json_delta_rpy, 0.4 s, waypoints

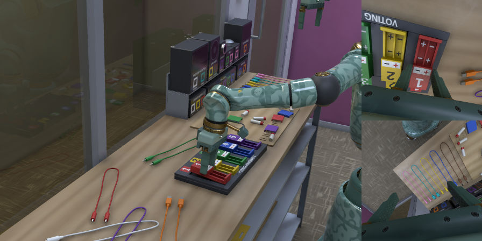R 480 -184 1109, 0 0 -100, 19 98 0, 110. L 329 750 850, 5 10 -99, -17 98 9, 41. Base. Camera -379 1810 1555, 56 -73 -40, -78 -62 4

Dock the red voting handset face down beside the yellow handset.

{"right": {"position": {"x": -0.1, "y": -0.4, "z": 0.0}}, "left": {"position": {"x": 1.5, "y": 0.9, "z": -9.6}, "rotation": {"roll": -5.4, "pitch": 2.8, "yaw": -0.1}, "grip": 0.30}, "base": {"forward": -0.1, "left": 0.1, "turn_left": 0.0}}
